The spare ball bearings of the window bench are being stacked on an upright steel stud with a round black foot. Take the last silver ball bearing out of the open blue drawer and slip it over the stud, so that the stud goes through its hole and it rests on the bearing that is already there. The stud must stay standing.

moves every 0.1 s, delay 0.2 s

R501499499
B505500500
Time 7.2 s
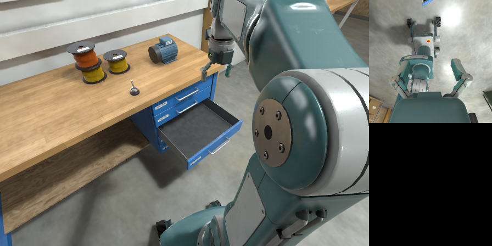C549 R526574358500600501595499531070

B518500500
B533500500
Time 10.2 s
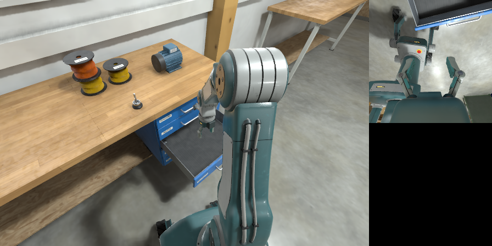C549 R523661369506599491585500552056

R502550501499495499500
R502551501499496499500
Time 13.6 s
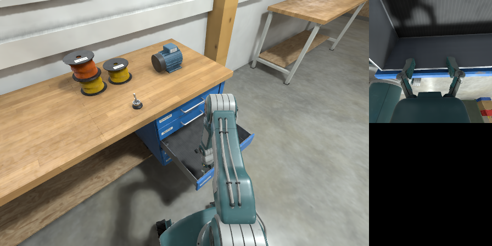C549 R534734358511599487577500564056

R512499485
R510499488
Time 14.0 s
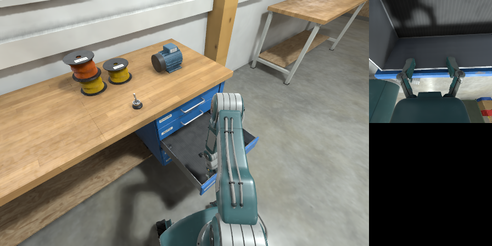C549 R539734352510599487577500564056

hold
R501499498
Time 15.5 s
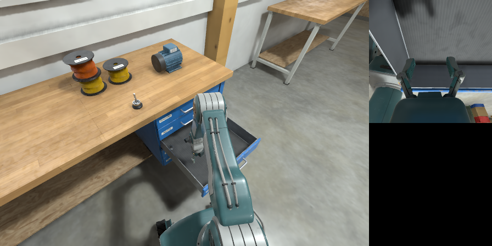C549 R514729380504600496569500572056

R475499527508489510500
R477500526508489511500
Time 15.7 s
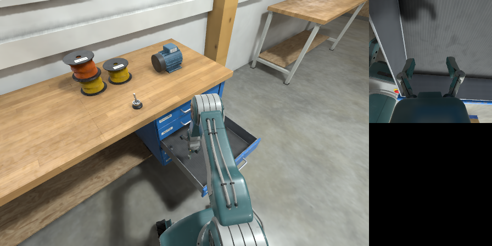C549 R508729387497600503562500578056

R477501526507489511500
R474504527507489511500
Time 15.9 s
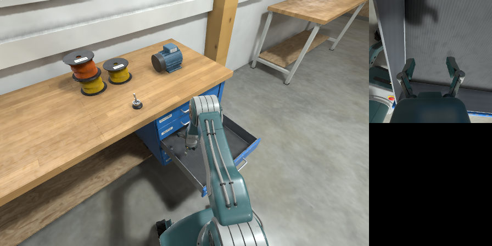C549 R502729393489599507556500583056

R472507527507488512500
R472512526507488513500
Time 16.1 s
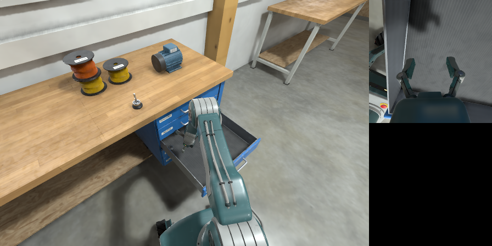C549 R497730399480597511548500587056

R472516524506488514500
R474521520505489512500
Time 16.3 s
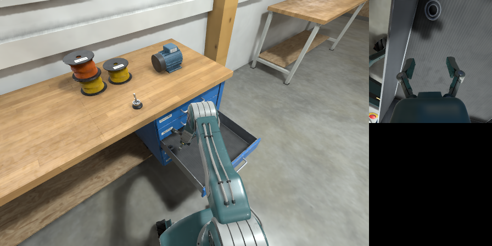C549 R490733405470594513540500592056

R477524516504492509500
R482525511502496505500
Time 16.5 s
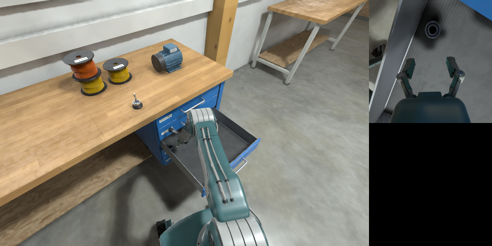C549 R484737409460591513532500595056

R486522506501499502500
R491517503
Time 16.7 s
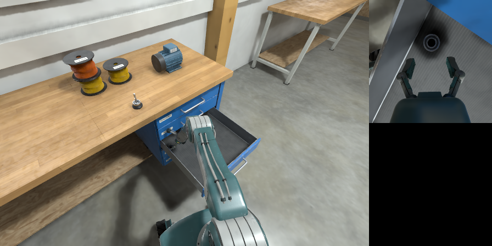C549 R479743412456589513528500596056

R495512501
hold
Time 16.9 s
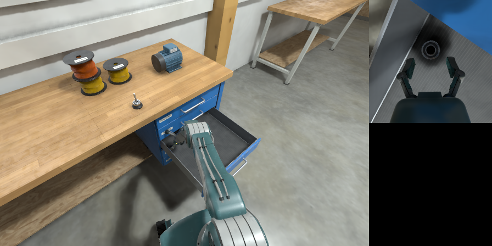C549 R476747413456589513528500596056

R501500500
R501499500
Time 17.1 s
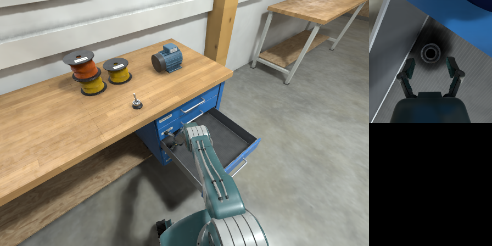C549 R476749413456589513528500596056

hold
hold
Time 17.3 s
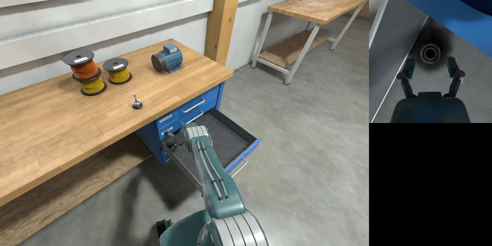C549 R476749413456589513528500596056

R500501500
R499503500
R498503500
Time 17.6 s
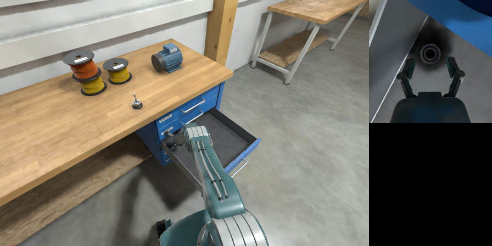C549 R476749413456589513528500596056

R498502500
R498503500
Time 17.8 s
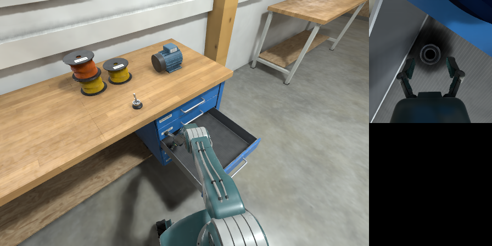C549 R476750413456589513528500596056

R498503500
R498503500
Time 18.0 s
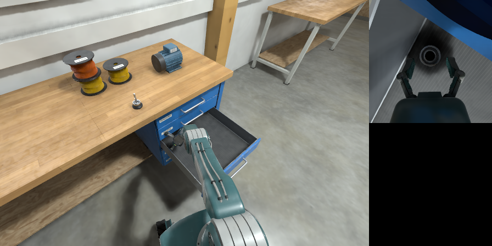C549 R475751413456589513528500596056

R498503500
R498503500
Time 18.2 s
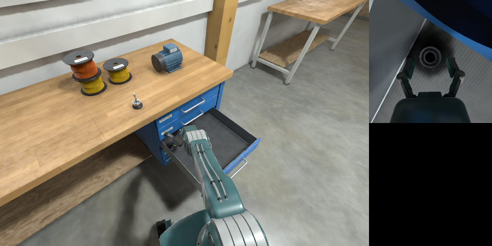C549 R474752414456589513528500596056

R498502500
R499501499
